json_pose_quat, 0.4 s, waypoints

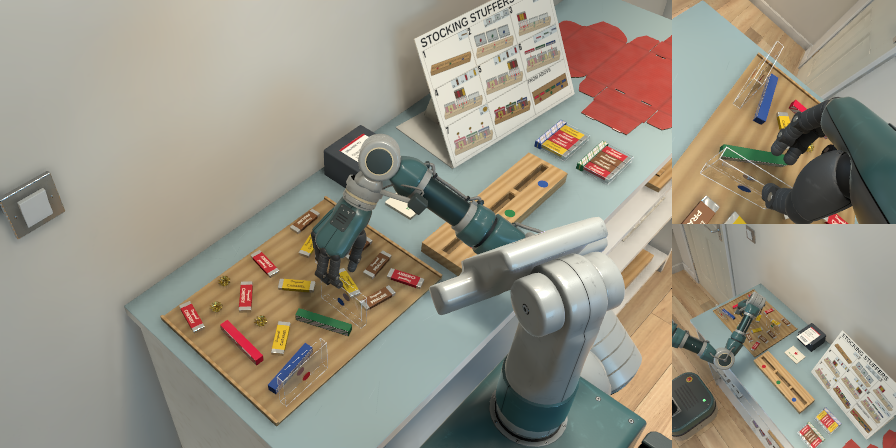R 506 -195 120, 1 0 -100, 0 100 0, 26, tips 15 26 125, 24 68 125, 6 67 125, -10 40 67, -21 39 60. Base. Camera -89 419 1149, 48 -49 -73, -72 -69 -2
{"arm": {"position": [0.506, -0.195, 0.120], "rotation": [0.003, 0.002, 1.000, 0.000], "gripper": 0.026, "thumb": [0.015, 0.026, 0.125], "index": [0.024, 0.068, 0.125], "middle": [0.006, 0.067, 0.125], "ring": [-0.010, 0.040, 0.067], "little": [-0.021, 0.039, 0.060]}, "base": [0.000, 0.000, 0.000]}

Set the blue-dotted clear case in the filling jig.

{"arm": {"position": [0.507, -0.194, 0.086], "rotation": [0.000, 0.002, 1.000, -0.003], "ring": [-0.010, 0.040, 0.066]}}
